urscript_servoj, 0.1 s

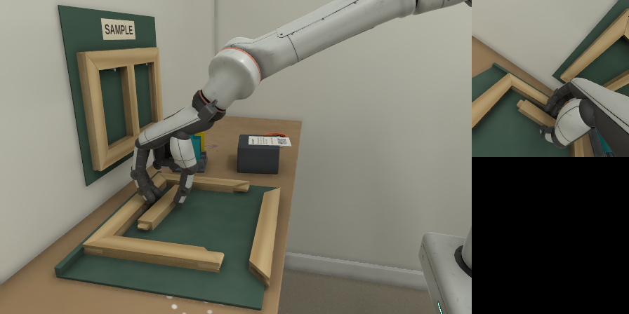R joints -10 16 100 -19 29 9, 716 120 842, 4 0 -100, 100 5 4, 36, tips 22 39 177, 34 96 178, 9 96 178, -14 57 94, -30 55 85. Torso joints 328. Base. Camera 399 649 1148, 29 -89 -35, -95 -31 2
servoj([-0.1774, 0.2848, 1.7484, -0.3316, 0.5053, 0.1536])
rq_move(188)
set_thumb([0.022, 0.039, 0.177])
set_index([0.034, 0.096, 0.178])
set_middle([0.009, 0.096, 0.178])
set_ring([-0.014, 0.057, 0.094])
set_little([-0.030, 0.055, 0.085])
set_torso([0.328])
set_base([0.000, 0.000, 0.0000])

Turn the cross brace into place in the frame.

servoj([-0.1757, 0.2711, 1.7757, -0.3151, 0.4892, 0.1515])
rq_move(187)
set_thumb([0.021, 0.037, 0.176])
set_ring([-0.014, 0.057, 0.093])
